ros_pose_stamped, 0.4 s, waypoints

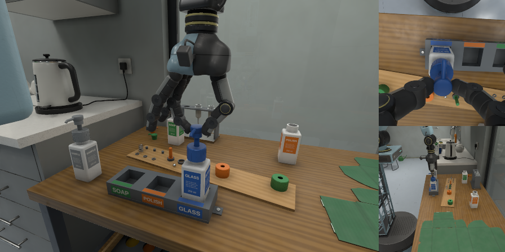R 493 -78 213, 1 3 -100, 0 100 3, 20, tips 0 -22 174, 30 94 176, 0 21 177, -30 103 174. Base. Camera 130 -193 339, 89 33 -32, 35 -94 0
pose: {position: {x: 0.4926, y: -0.0784, z: 0.2125}, orientation: {x: 0.002, y: 1.000, z: 0.014, w: 0.007}}
gripper: {position: 0.0196}
thumb: {thumb_x: 0.0000, thumb_y: -0.0216, thumb_z: 0.1745}
index: {index_x: 0.0303, index_y: 0.0944, index_z: 0.1761}
middle: {middle_x: 0.0000, middle_y: 0.0213, middle_z: 0.1772}
ring: {ring_x: -0.0303, ring_y: 0.1027, ring_z: 0.1735}
base: {forward: 0.0000, left: 0.0000, turn_left: 0.000}

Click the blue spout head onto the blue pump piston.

pose: {position: {x: 0.4927, y: -0.0784, z: 0.2040}, orientation: {x: 0.002, y: 1.000, z: 0.014, w: 0.007}}
gripper: {position: 0.0047}
thumb: {thumb_x: 0.0000, thumb_y: 0.0143, thumb_z: 0.1550}
index: {index_x: 0.0303, index_y: 0.0945, index_z: 0.1758}
middle: {middle_x: 0.0000, middle_y: -0.0349, middle_z: 0.1385}
ring: {ring_x: -0.0303, ring_y: 0.1080, ring_z: 0.1699}
base: {forward: 0.0001, left: 0.0000, turn_left: 0.000}
